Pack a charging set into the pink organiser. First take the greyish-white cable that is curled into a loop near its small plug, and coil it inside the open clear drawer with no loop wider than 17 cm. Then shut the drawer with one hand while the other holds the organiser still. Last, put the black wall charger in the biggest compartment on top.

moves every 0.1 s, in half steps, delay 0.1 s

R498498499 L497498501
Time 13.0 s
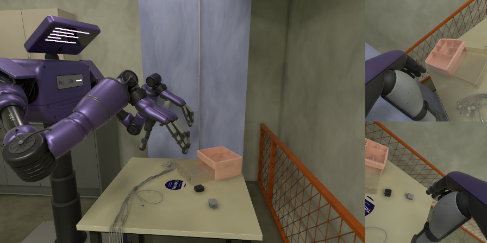C513 R473588515500600500599500490168t526482716i537682718m507683719r478684713l451681680e375562425 L484595658500600500401500510168t526518716i537318718m507317719r478316713l451319680e397613718

Ri499500500m500497500
R497498501i496500500m500466497r500482502l500496502
Ri493500499m501423474r501428488l503461511
Ri492500499m503408433r503399448l510407492
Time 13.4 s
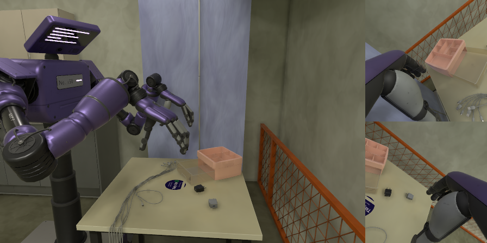C513 R473588515500600500599500490162t526482716i534682718m507657717r478669714l451676682e375562425 L484595658500600500401500510168t526518716i537318718m507317719r478316713l451319680e396613718

Ri494501499m503437427r504418408l513397443
Rm503476451r504465428l508439421
Ri499500500m501495482r501494468l502486442
Rm500499490l500501479
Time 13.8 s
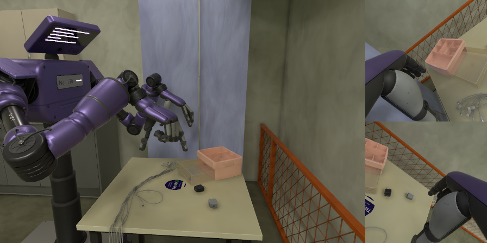C513 R473588515500600500599500489122t526481716i527683717m510577641r482570627l463565630e375562425 L484595658500600500401500510168t526518716i537318718m507317719r478316713l451319680e397613718

Rm500500493r500500496l501500496
R496500501500498500500t500506501i500486502r500501493l501502495
R491508501501494498500t500512501i500481502
R486522503501490498500t500513501i500484501
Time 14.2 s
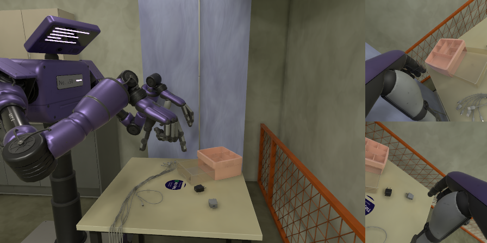C513 R473589515500600500600500491112t527486717i527672719m511576631r482570618l463568606e375562425 L484595658500600500401500510168t526518716i537318718m507317719r478316713l451319680e396613718

R477542504501484498500t500513500i500488500
R470558506501476496500t500513500i500488500
R463570508504470495500t500513500i500488500
R459576508504466495500t500513500i500488500
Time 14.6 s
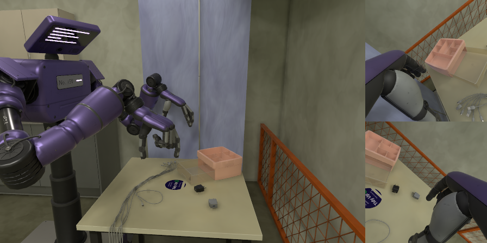C513 R468599516502600499600498506085t527504718i527654719m511576631r482570616l463569604e367566420 L484596658500600500401500510168t526518716i537318718m507317719r478316713l451319680e397613718

R459580507504466495500t500512500i500488500
R459580507506466496500t500511500i500488500
R459582508506468496500t500511500i500488500e436512472
R457582508506468496500t500511500i500488495
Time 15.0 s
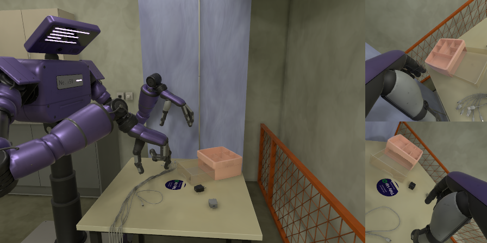C513 R460617518504600501594496533062t527519718i527638719m511576631r482570616l463569604e351570412 L484595658500600500401500510168t526518716i537318718m507317719r478316713l451319680e397613718

R459580507506468496500t500510500i500488488
R462578505506470496500t500509498i502488480
R466576505506476496500t500510491i501496490
R471570504505484498500t500510486i501497492
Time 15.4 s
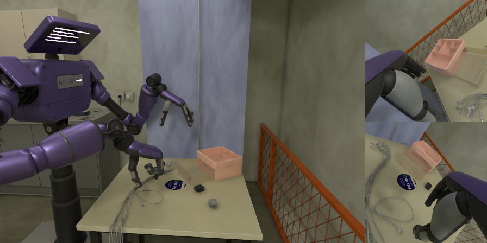C513 R452634520506600503583493555039t527533716i528620702m511576631r482570616l463569604e339570407 L484595658500600500401500510168t526518716i537318718m507317719r478316713l451319680e396613718

R477564504503492499500
R482558504t500503493
R486550503t502504492
R489538502t502504493
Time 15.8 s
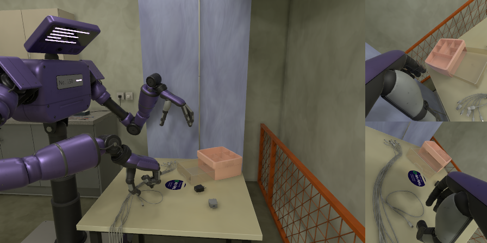C513 R448647521507600505579492560030t527541703i529619698m511576631r482570616l463569604e333574406 L484595658500600500401500510168t526518716i537318718m507317719r478316713l451319680e396613718

R491524501t501503498i500499500m500500499
R496512501t499502504i500495499m500500497r500501497l500500498
R497504501t500500501i500499500m500501500r500500499l500499500
Rt501500497i500501500m500500501l500500501
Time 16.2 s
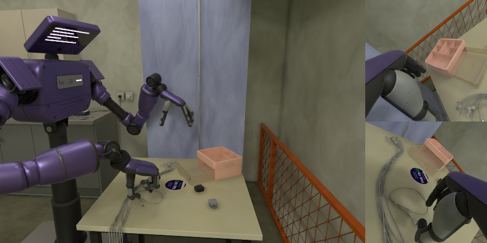C513 R447653521507600505580491560025t528545700i529616697m511576628r483571615l463569603e331576407 L484595658500600500401500510168t526518716i537318718m507317719r478316713l451319680e396613718

Rt501501496r500500501
hold
hold
Rl501500500
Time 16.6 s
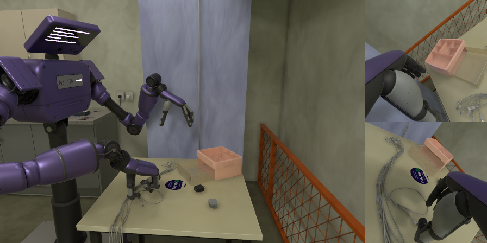C513 R447653521507600505580491560025t529546696i529618698m511576630r483570615l462569605e331576407 L484595658500600500401500510168t526518716i537318718m507317719r478316713l451319680e396613718

R496498501
hold
hold
hold
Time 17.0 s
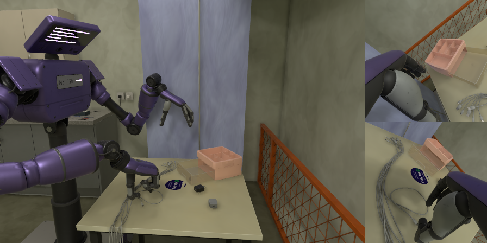C513 R447653521507600505580491560025t529546696i529618698m511576630r483570616l463569605e331576407 L484595658500600500401500510168t526518716i537318718m507317719r478316713l451319680e396613718

R496504501
R496510501
R494518500
R491526501
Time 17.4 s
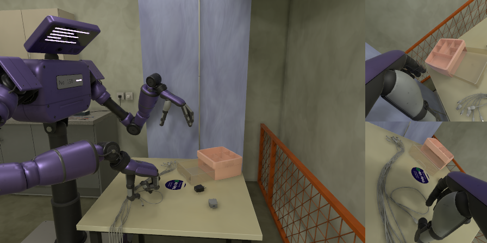C513 R447654521507600505580491560025t529546696i529618698m511576630r483570616l463569605e331576407 L484595658500600500401500510168t526518716i537318718m507317719r478316713l451319680e396613718

R489530500500502500500
R489528500501504498500
R492520499
R494514500
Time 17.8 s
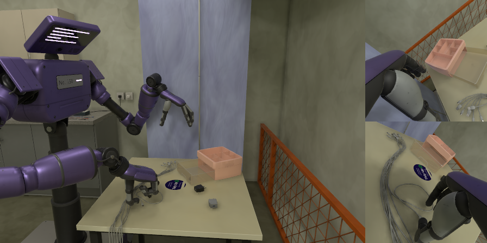C513 R445661521507600506581491559025t529546696i529618698m511576630r483570616l463569605e329579408 L484595658500600500401500510168t526518716i537318718m507317719r478316713l451319680e396613718

hold
hold
hold
hold
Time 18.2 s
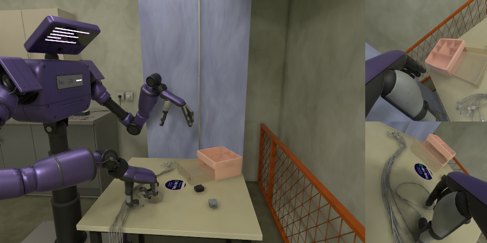C513 R445663521508600506581491558025t529546696i529618698m511576630r483570616l463569605e328580408 L484595658500600500401500510168t526518716i537318718m507317719r478316713l451319680e396613718

hold
R500502500
R502506501
R502508501
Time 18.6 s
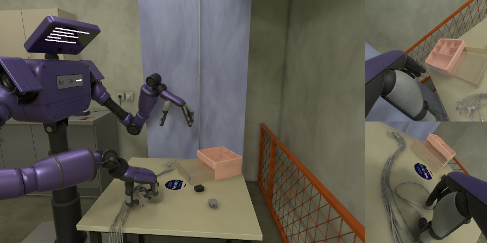C513 R445663521508600506581491558025t529546696i529618698m511576630r483570616l463569605e328580408 L484595658500600500401500510168t526518716i537318718m507317719r478316713l451319680e396613718

R503506499
R504506499
R504506501
R503506503
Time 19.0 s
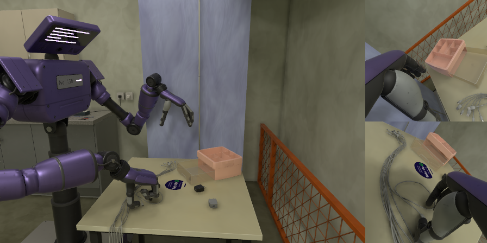C513 R446665521507600505581491558025t529546696i529618698m511576630r483570616l463569605e329581409 L483595658500600500401500510168t526518716i537318718m507317719r478316713l451319680e396613718

R504506501
R502506501
R497498501
R496498501
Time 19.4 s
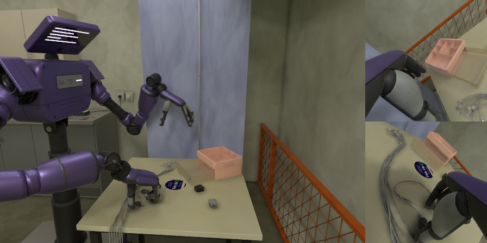C513 R447666521507600505581491558025t529546695i529618698m511576630r483570616l463569605e330582410 L483595658500600500401500510168t526518716i537318718m507317719r478316713l451319680e396613718

hold
hold
Rt500499500
hold
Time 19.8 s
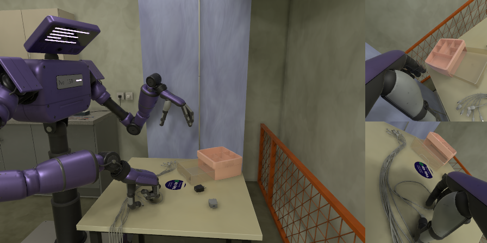C513 R447666521507600505581491558025t529546696i529618698m511576630r483570616l463569605e329582410 L484595658500600500401500510168t526518716i537318718m507317719r478316713l451319680e396613718

hold
R496502499
R498508499499502502500i500499500
R498508499t500503500i500495500
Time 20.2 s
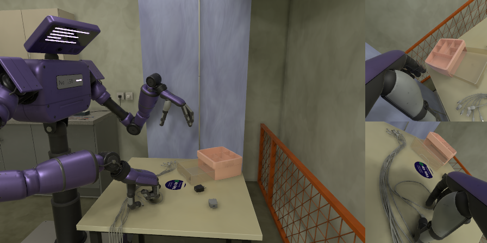C513 R447666521507600505581491558024t529547695i529618698m511576630r483570616l463569605e329582410 L483595658500600500401500510168t526518716i537318718m507317719r478316713l451319680e396613718

Rt500503501
Ri500495500
Ri500495500
R497506501t501505501i501495500
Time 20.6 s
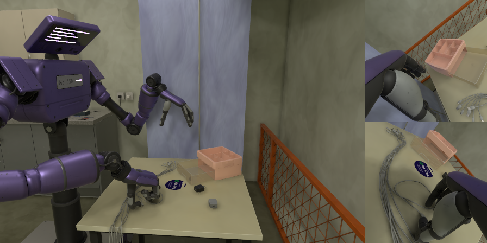C513 R447666521506600505581492558021t529548695i529614698m511576630r483570616l463569605e330582410 L483595658500600500401500510168t526518716i537318718m507317719r478316713l451319680e396613718

Ri501495500
Ri501495500
Rt500503501i500495500
Rt500503501i500495500
